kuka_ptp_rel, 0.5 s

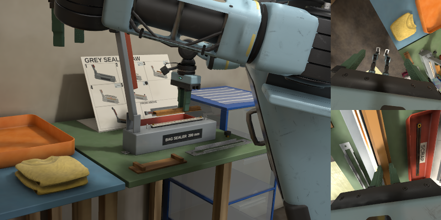R joints -23 66 44 113 73 -95 -39, 291 -561 117, 2 0 -100, 71 -70 1, 19. L joints 119 9 -71 76 -85 112 -110, 495 20 380, 0 0 -100, 0 -100 0, 110. Torso joints 464. Base. Camera 177 868 441, 12 -97 -23, -99 -13 4

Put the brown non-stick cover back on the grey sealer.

R: PTP_REL {A1 -0.20, A2 -0.69, A3 -0.29, A4 2.59, A5 -0.45, A6 -0.33, A7 2.04}
R: GRIP(12.5)
L: PTP_REL {A1 0.00, A2 0.11, A3 0.04, A4 0.22, A5 0.05, A6 0.01, A7 0.12}
